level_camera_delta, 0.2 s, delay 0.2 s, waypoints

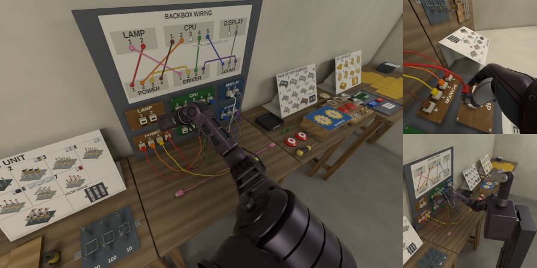R -153 458 522, -31 73 61, -91 -3 -42, 6, tips 14 26 104, 14 53 105, 5 37 53, -8 36 47, -18 35 43. Base. Head -47 43. Camera 1578, 0 68 73, 100 0 0

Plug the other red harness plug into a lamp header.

R459498531499487500494t502524490i503477489r500500500l501499501 B500500500 E499500
